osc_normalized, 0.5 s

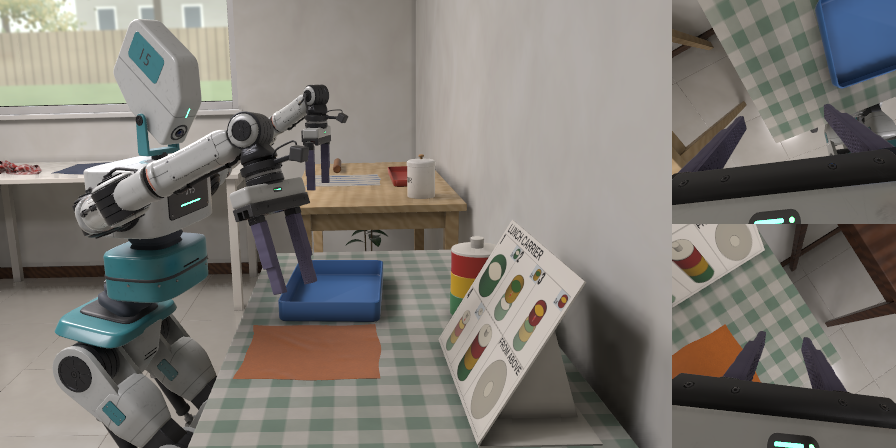R 615 -509 236, 31 -14 -94, -43 -90 0, 60. L 361 400 248, 0 0 -100, 0 -100 0, 128. Base. Camera 991 -1501 571, -28 93 -22, 96 29 -3

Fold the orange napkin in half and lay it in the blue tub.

[0.011, 0.011, -0.001, 0.000, 0.000, 0.000, 0.07, -0.004, 0.004, 0.002, 0.000, 0.000, 0.000, -1.00, 0.284, -0.016, -0.119]
